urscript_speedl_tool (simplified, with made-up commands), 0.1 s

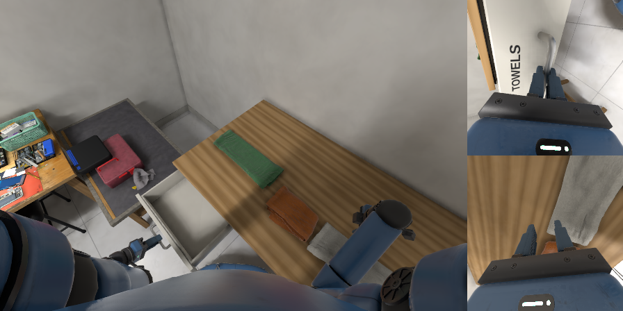R 460 720 193, 16 98 12, -33 17 -93, 38. L -357 957 195, 60 56 58, -40 83 -39, 12. Base. Head 3 54. Camera 1652, 0 81 58, 100 0 0

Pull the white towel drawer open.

right: speedl(in_tool([0.000, 0.000, 0.000, 0.00, 0.00, 0.00]), a=5)
right: rq_move(153)
left: speedl(in_tool([0.000, 0.000, 0.000, 0.00, 0.00, 0.00]), a=5)
left: rq_move(254)
set_base([0.000, 0.000, 0.00])
set_head([0.00, 0.00])
